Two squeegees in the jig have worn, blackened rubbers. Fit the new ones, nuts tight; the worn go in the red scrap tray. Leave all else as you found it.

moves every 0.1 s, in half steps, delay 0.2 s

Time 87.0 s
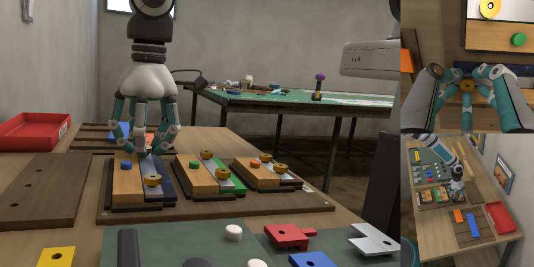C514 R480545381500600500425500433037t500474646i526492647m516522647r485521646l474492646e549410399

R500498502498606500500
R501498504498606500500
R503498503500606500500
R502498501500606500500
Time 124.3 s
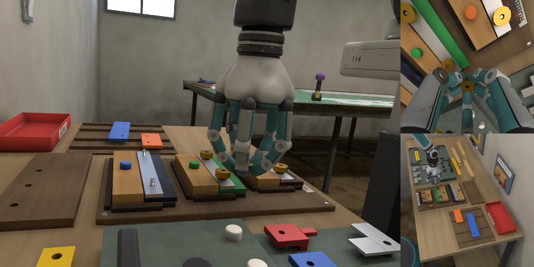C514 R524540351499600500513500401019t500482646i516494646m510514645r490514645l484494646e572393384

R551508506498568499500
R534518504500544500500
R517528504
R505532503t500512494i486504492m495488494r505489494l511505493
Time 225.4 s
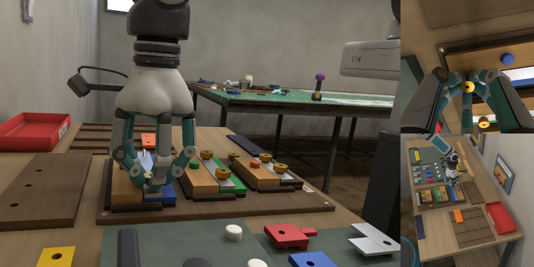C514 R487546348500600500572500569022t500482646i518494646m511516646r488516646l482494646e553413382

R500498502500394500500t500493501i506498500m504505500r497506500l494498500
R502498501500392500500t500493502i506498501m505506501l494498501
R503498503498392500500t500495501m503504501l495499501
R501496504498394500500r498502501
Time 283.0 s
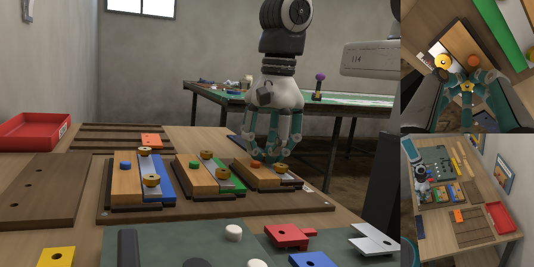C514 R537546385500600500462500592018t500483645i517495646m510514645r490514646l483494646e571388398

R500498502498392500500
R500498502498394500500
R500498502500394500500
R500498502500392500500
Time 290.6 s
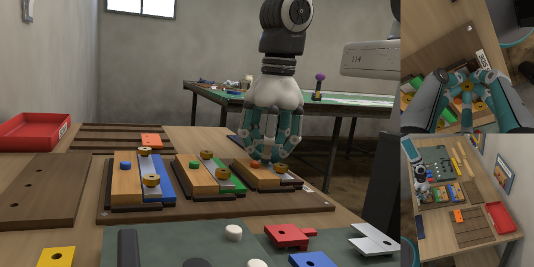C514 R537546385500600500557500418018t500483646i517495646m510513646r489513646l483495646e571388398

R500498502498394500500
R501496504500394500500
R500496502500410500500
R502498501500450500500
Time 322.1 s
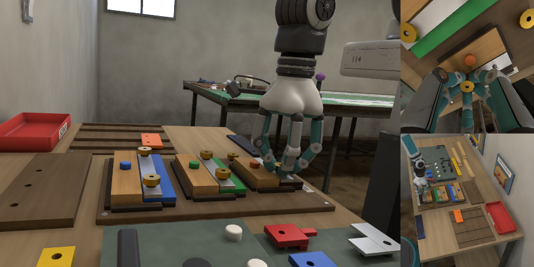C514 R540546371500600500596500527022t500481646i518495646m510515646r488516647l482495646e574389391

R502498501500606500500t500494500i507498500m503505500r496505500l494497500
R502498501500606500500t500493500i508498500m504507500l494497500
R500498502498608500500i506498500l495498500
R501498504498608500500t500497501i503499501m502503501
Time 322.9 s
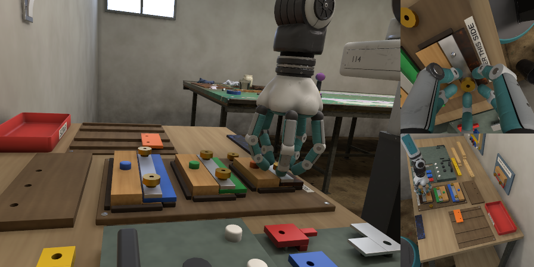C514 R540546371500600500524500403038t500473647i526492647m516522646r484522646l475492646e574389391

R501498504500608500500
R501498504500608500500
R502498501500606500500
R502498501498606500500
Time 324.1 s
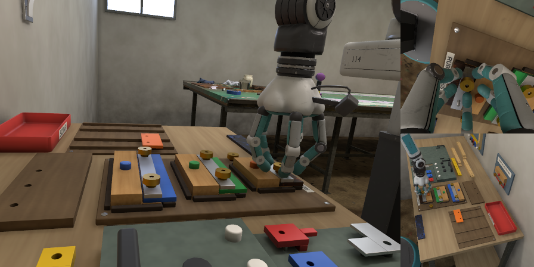C514 R540546371500600501411500546038t500473647i526492647m516522646r484522647l474492647e574389390

R503498503500566500500t500506500i494502500m494491500r506492500l506502500
R502498501t500506500i494502500m497496500r503496500l506502500
Rt500502499i498501499m498498499r502497499l503501499
R500500502500494500500t500506497i493502496m496495496r504495496l508502496
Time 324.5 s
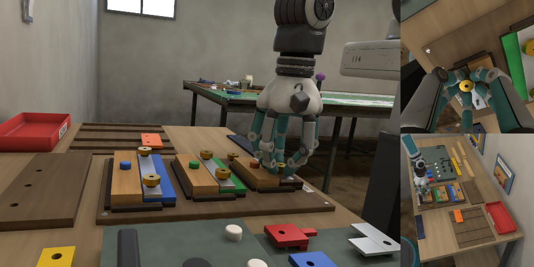C514 R540546371500600500460500591025t500480647i519494647m512517647r488517647l481494647e574389391

R500500502500458500500t500511494i487504492m492489492r508489492l514504491
R500498502500418500500t500514492i483505489m490485489r510486489l518506488
R500496502500398500500i483505490m491485490r510487490l517507489
R500496502500394500500r509488491l516507490
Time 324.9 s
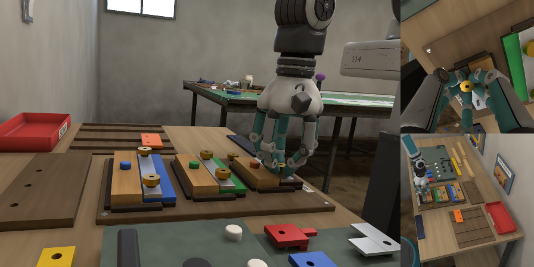C514 R540546371500600500442500582020t500482647i516495646m510515646r490514646l484494646e574389391

R500498502500392500500
R500498502498392500500
R500498502498394500500
R500498502500394500500
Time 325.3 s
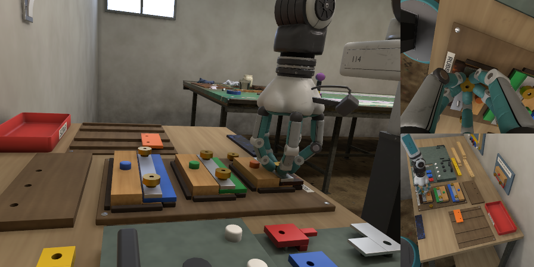C514 R540546371500600500403500526019t500483646i516496646m509515646r490514645l484494646e574389391

R500498502500392502500i483504491m493484491l515508491
R500496502500392502500
R500496502500394500500
R500498502500394500500
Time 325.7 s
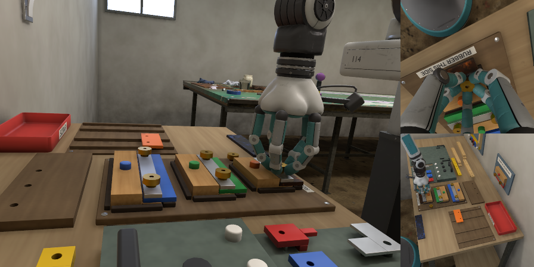C514 R540546371500600500414500449019t500483646i516495646m509515646r490514645l484494646e574389391

R500498502500392500500
R500498502500392500500
R500498502500394500500
R500496502500394500500
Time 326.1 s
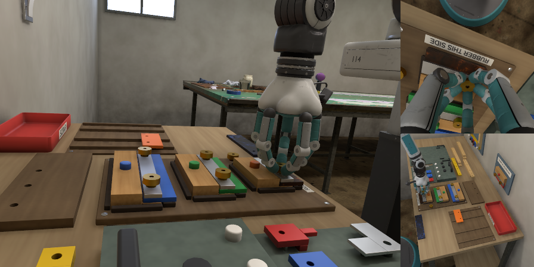C514 R540546371500600500486500401019t500483646i516495646m510515646r491514645l484495646e574389391

R500496502498392500500
R500498502498392500500
R500498502500394502500
R500498502500394502500
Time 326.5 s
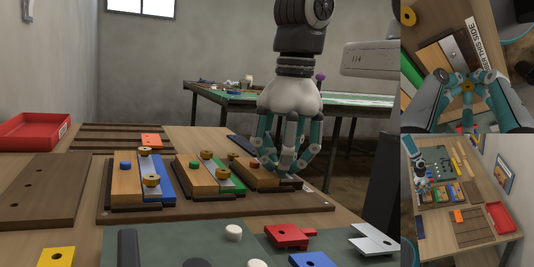C514 R540546371501600500553500415019t500483646i517495646m510515646r491514645l484495646e574389391

R500498502500392500500
R501498504500392500500i483504489m492484489r507487492
R501498504498396500500
R500498502498430500500
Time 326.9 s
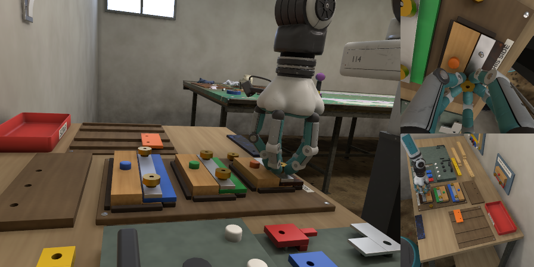C514 R540546371500600501599500489019t500483646i516495646m510515646r491515645l484496646e574389390

R500496502500472500500
R500496502500494500500
hold
hold
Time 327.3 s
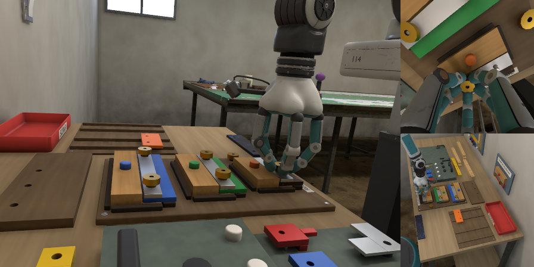C514 R540546371500600500595500530019t500483646i516495646m510515645r490514645l484496646e574389391

Rt500510494i486504492m493486492r506489493l513506492
R502498501500502500500t500504498i494502497m497494497r503495498l506503497
Rt500499500i501500500m501500500r500501500l499500500
R500498502500510500500
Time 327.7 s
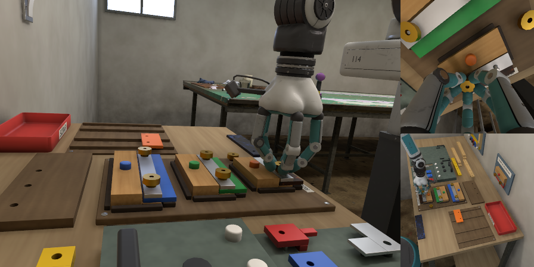C514 R540546371500600500596500530020t500483646i517495646m510515646r490515645l484495646e574389391

R501498504500546500500m500500499r499500500
R501498504500584500500t500499499i500500499m500500499r499500499l499500499
R502498501500604500500t500498500i502499500m501502500r498501500l498499500
R502498501500606502500t500493500i506498500m503505500r495504499l493497500
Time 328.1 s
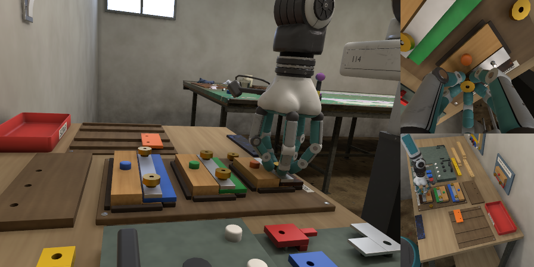C514 R540546371500600500600500497023t500481646i518495646m512516646r490517646l482496646e574389391

R502498501500606502500i508497500m504506500r495505500l493496500
R500498502500608500500t500495500i506498500m503504500l495497500
R501498504500608500500i503499501m502502501r498502501
R501500504500606500500
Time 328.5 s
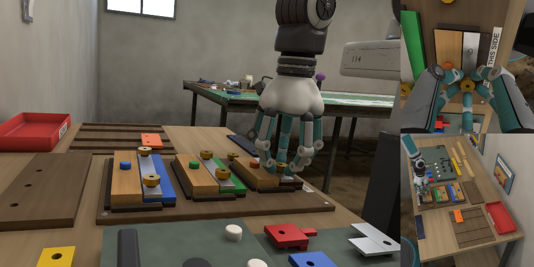C514 R540546371500600500575500434035t500475646i524492646m515521645r486521645l476493646e574389391

R502500501498606500500
R502498501498608500500
R502498501500608500500
R500498502500606500500
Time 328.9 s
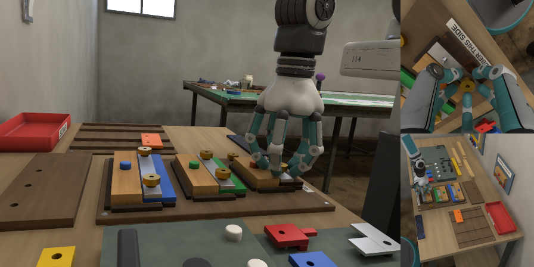C514 R540546371500600500494500400038t500474646i526492647m516522646r484522646l475492646e574389391

R500498502500606500500
R501498504500606500500
R501498504500606500500
R502498501498606500500
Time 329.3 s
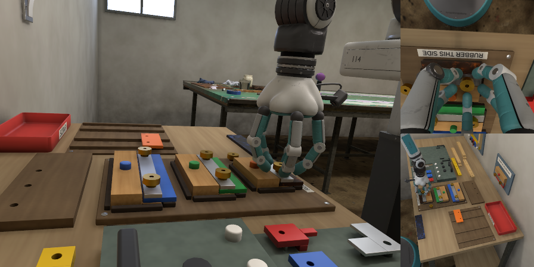C514 R540546371500600500432500427038t500474646i526492647m516522646r484522646l475492646e574389391

R502498501498608500500
R500498502500608500500
R500498502500606500500
R502500501500606500500
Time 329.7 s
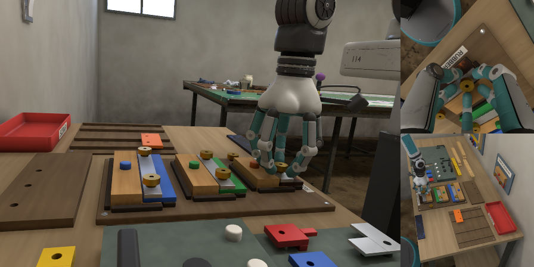C514 R540546371500600500400500508038t500474646i526492647m516522646r484522646l475492646e574389391

R503500503500606500500t500501500i498501500m499499500r501499500l501500500
R501498504500606500500t500504500i495502500m497496500r503496500l504501500
R500498502498602500500t500508500i492503500m495493500r504494500l507503500
R500498502498566500500t500510500i495502500m494492500r506492500l509503500
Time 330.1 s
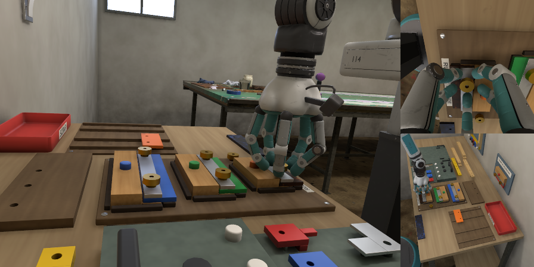C514 R540546371500600500436500577035t500475646i524492647m515521647r485521646l476492646e574389391

R502498501500524500500t500504500i494502500m497496500r503496500l504502500
Rt500502500i495501500m497496500r503496500l501500500
R500498502500492500500t500504498i494502497m496495497r503496497l506502497
R500498502500458500500t500508496i490503494m493490494r506491494l512503494
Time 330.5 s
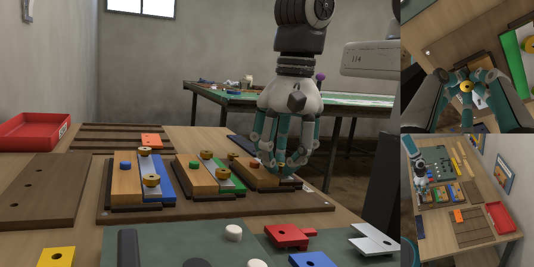C514 R540546371500600500461500592022t500482647i518495647m511515647r489516647l481494647e574389391

R500498502500418500500t500509495i488503492m492489492r507490492l514504492
R502498501500398500500t500509495i488503493r508490493
R502498501498394500500t500510494i487503492m492488491r509489492l515505491
R501498504498392500500t500512494i485504491m491486490r510487491l517506490
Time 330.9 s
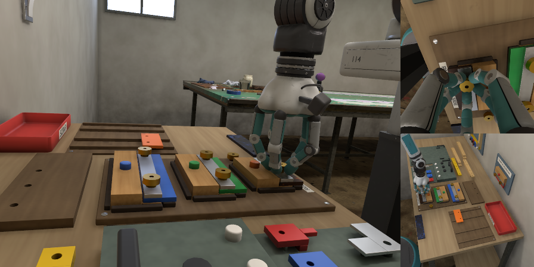C514 R540546371500600500421500562019t500483646i516496646m510514646r489514646l482494646e574389391

R501496504500392500500
R500498502500394500500i485503491
R500498502500394500500
R500498502500392502500t500512493
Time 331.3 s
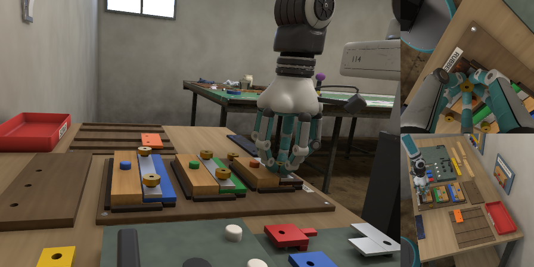C514 R540546371500600500400500496018t500483646i516496646m510513646r489514646l483494646e574389391

R500496502500392502500
R500496502500394500500
R500498502500394500500
R500498502500392500500
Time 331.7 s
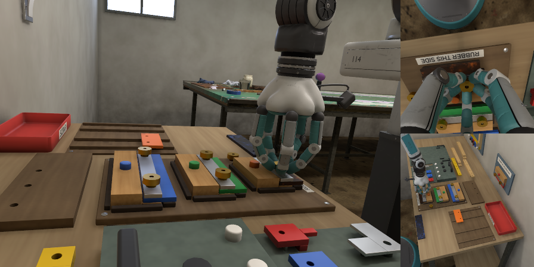C514 R540546371500600500433500426018t500483646i516496646m510513646r489514646l483494646e574389391

R500498502500392500500
R500498502500394500500i484502491m490487491r510488491
R500498502498394500500
R500498500498392500500
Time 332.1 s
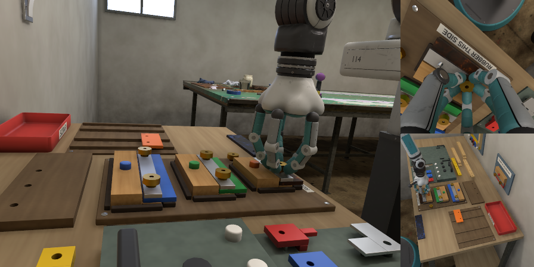C514 R540546372500600500516500401018t500483646i516495646m510513646r490514645l483494646e574389391

R500498500500392500500
R500498502500394500500
R500498502500394500500
R500498502500392500500
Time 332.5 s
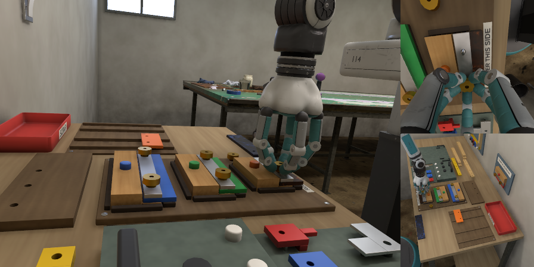C514 R540546372500600500582500442018t500483646i516495646m510513646r490514645l483494646e574389391

R500498502500392500500
R500498502498396500500
R500498502498430500500m489488490
R500498502500472500500
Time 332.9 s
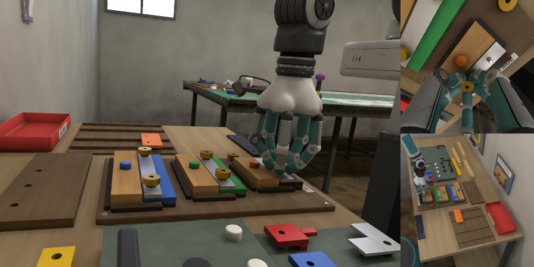C514 R540546371500600500600500509018t500483646i516495646m511513646r490514645l483495646e574389391

Rt500511494i486501493m489489492r508489493l515504491
Rt500508496i490500495m492492494r506492495l512503494
Rt500510494i487501493m490490492r508490493l514504492
R500490502t500508496i490500495m491492494r506492495l512503494
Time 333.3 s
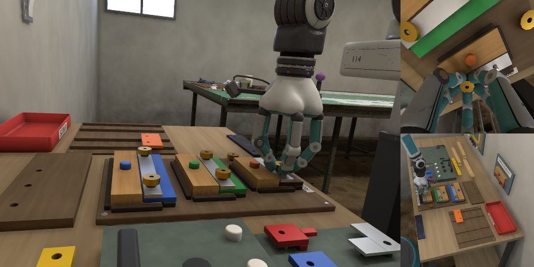C514 R540546371500600500595500530018t500483646i516495646m510514646r490514646l483495646e574389391

R502482501r506491495
R502476501
R502474501
R501482504
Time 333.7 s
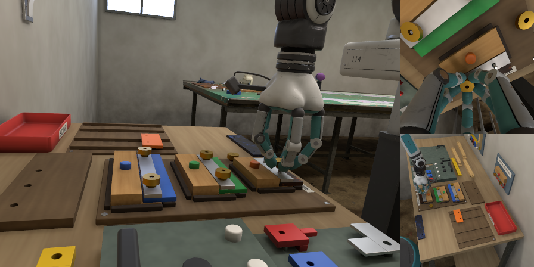C514 R540544371500600500595500530019t500483646i516495646m510514646r490514646l483494646e575388391

hold
hold
hold
R500498490500540500500
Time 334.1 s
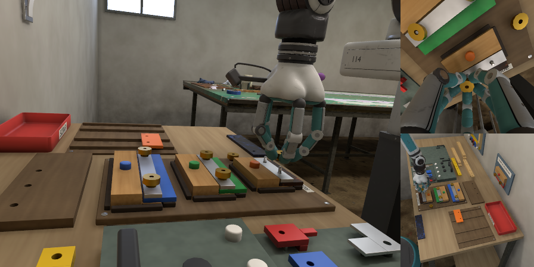C514 R540541371500600500595500530019t500483646i516495646m510514646r490514646l483494646e578386393

R497496478500580500500
R495496472500596500500t500509495i489501495m491491494r507491494l513504493
R496498474500596502500t500511494i487502493m490488492r509489492l516505491
R496498476500598502500t500513493i485502492m489487491r510487491l518506490
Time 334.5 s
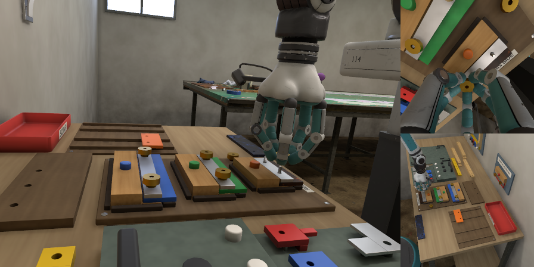C514 R539541368500600500600500492019t500483646i516495646m510514646r490514646l483494646e578387392

R496496474498598500500m489487490
R496496474498596500500r509487491
R496498474498596500500l517505490
R496498474500598500500
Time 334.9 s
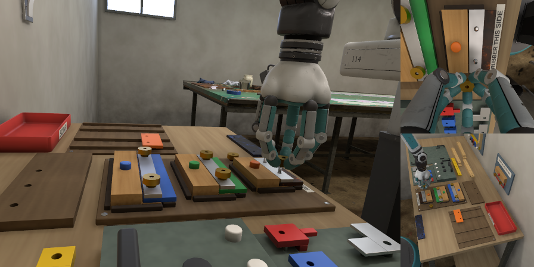C514 R538540361500600500563500422018t500483646i516495646m510513646r490514646l483494646e578388388

R495498472500602500500
R496502474498600500500
R496506474498596500500
R497516480500570498500
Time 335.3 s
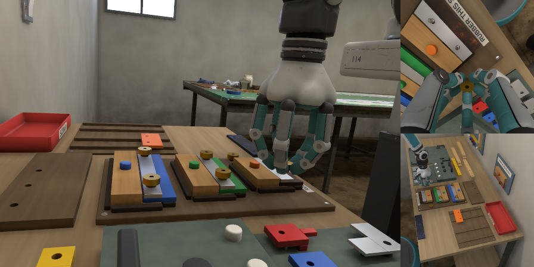C514 R536541355500600500494500400018t500483646i516495646m510513646r490514646l483494646e577389385

R497528488500532500500
R501534498498508500500
R502530501t500509495i490500495m491492494r506492495l512503493
R500526502
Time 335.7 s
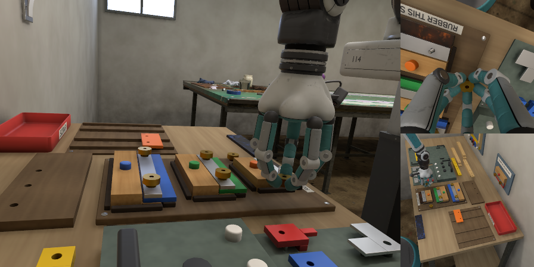C514 R536545352500600500463500407018t500483646i516495646m510513646r490514646l483494646e575392382

R500522502m492493494
R500514502500500500500t500504498i495500498m496496498r503496498l506502497
Rt500501500i500501500m500499500r501500500l500501500
Rt500499500i501500500m501500500r500501500l499500500
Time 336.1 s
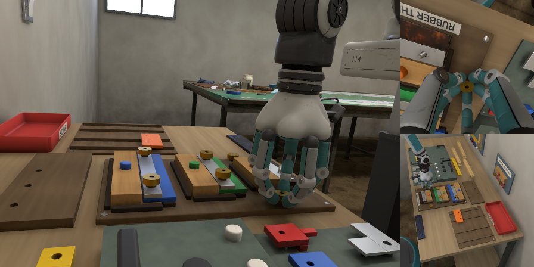C514 R536552352500600500462500407019t500483646i517495646m510514646r490514646l482494646e571397379

hold
Rt500499499i500499499m500501499r499500499
Rt500499499i501499499m500501499r499501499l499499499
Rt500494500i505498500m503505500r496504500l495498500
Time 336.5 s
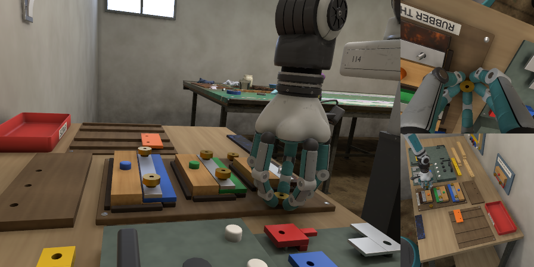C514 R536552352500600500462500407022t500481646i518495646m512515646r489516646l481494646e571397379

Rt500491500i509497500m505508500r495507500l491497500
Rr496506501l493498501
Rr497504501
Rt500499501i502499501
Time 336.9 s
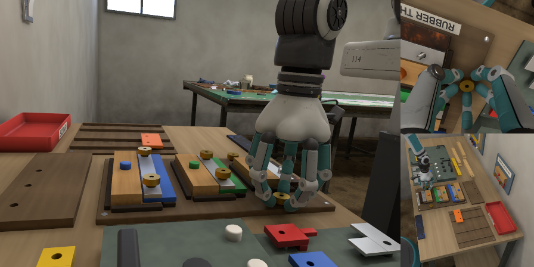C514 R536552352500600500462500407035t500474646i524493646m515520646r485520646l475492646e571397379

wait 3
R502496501
R502486501
R501474504
R501464504
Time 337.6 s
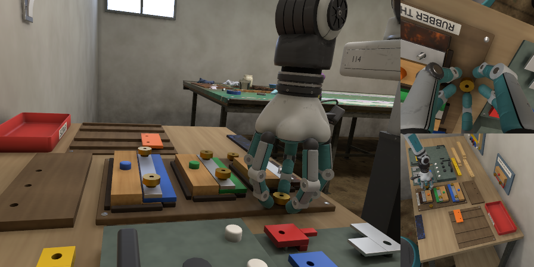C514 R536551352500600500462500407041t500472647i527491647m517523646r483523647l473491647e571397379

R500458502
R502454501
R502454501
R500470502
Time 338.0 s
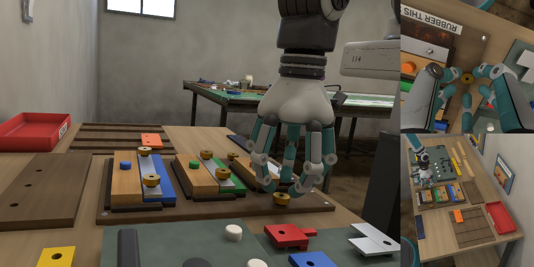C514 R536545352500600499462500407041t500472647i527491647m517523646r483523647l473491647e575392382

hold
hold
hold
Rt500499500i501500500m500500501r500501500l499500500
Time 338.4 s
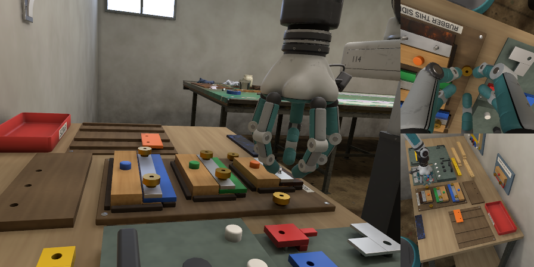C514 R536538352500600500463500407041t500472647i527491647m517523646r483523647l473491647e578389385

R503498503t500491503i513496504m505507504r495508503l487496504
Rt500471506i542486504m517523506r483524506l458486504
Rt500455503i564479495m528539503r471539503l436479495
Rt500450497i568478481m530542497r470541497l431478481
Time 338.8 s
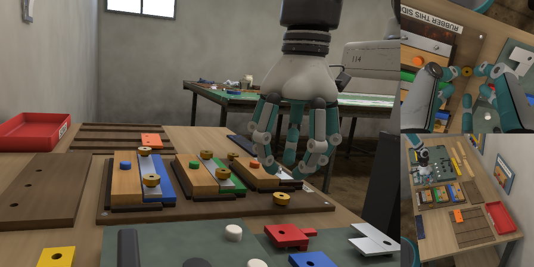C514 R536539352500600500462500407050t500467649i534489649m519527649r481527648l467489649e578389385

Rt500465494i542486483m521530494r478529494l457486483
Rt500481495i520494489
Ri510497493l489496491
Ri508498494m502502499l491497493
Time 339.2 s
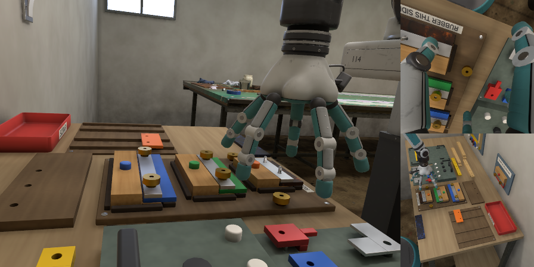C514 R536539352500600500462500407158t500411647i604466636m551571648r448571648l396466636e578389385

Rt500500499i507498494
R501498504500502500500t500505500m500499500r501499500
R500498508500508500500t500509500i502499498m497496500r503496500
R501498514500514502500t500511500m495493500r505494500
